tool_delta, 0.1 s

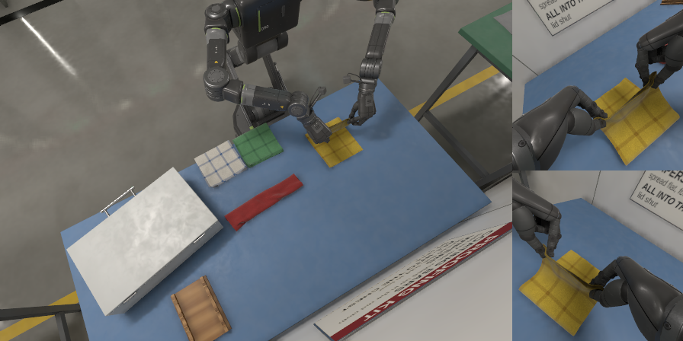R 208 1064 586, 17 96 22, 65 6 -75, 0, tips 15 37 125, 26 48 125, 7 52 127, -10 43 56, -22 42 51. L 333 1065 651, -28 96 -2, -28 -6 96, 0, tips 16 -37 126, 26 -47 125, 7 -48 126, -10 -43 56, -22 -42 51. Base. Camera 2019, -6 92 38, 100 6 0

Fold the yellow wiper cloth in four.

R492517510504501503500t503533485i493485493m498483491r500500500l501499501 L492481510496501497500t503465484i492513493m497514491r500500500l501500500 B500500500
